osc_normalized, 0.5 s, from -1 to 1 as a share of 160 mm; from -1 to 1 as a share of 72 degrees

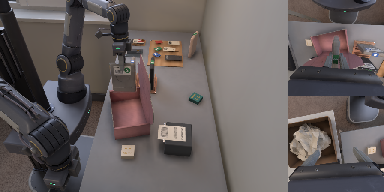R 342 -464 202, 0 0 -100, 0 100 0, 110. L 384 62 253, 5 -16 -99, -5 99 -16, 21. Base. Camera 612 -760 876, -11 72 -69, 99 16 0

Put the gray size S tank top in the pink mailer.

[0.001, -0.002, -0.001, 0.000, 0.000, 0.000, -1.00, 0.115, -0.188, -0.123, -0.036, 0.022, 0.196, 0.70, 0.000, 0.000, 0.000]
